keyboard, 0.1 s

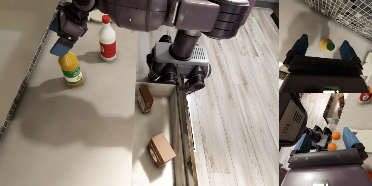R 8 383 1018, 45 47 -76, -89 18 -42, 94. L -217 396 419, -63 75 -17, -26 0 96, 94. Camera 1547, 9 85 52, 100 -10 0

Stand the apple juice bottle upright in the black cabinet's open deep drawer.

-
